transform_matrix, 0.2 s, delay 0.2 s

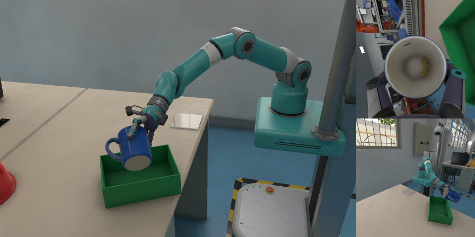R 479 548 945, 20 90 -39, -2 -39 -92, 69, tips 0 -42 122, 10 41 123, -10 42 123. Camera 169 1207 1429, 24 -84 -49, -97 -26 -3
matrix: 0.980 -0.023 0.199 0.479 -0.192 -0.394 0.899 0.548 0.058 -0.919 -0.390 0.945; gripper: 0.069; thumb: 0.000 -0.042 0.122; index: 0.010 0.041 0.123; middle: -0.010 0.042 0.123

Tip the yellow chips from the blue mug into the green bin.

matrix: 0.937 -0.282 0.205 0.484 -0.276 -0.241 0.930 0.547 -0.213 -0.928 -0.304 0.946; gripper: 0.054; thumb: 0.000 -0.009 0.115; index: 0.010 0.014 0.119; middle: -0.010 0.014 0.119
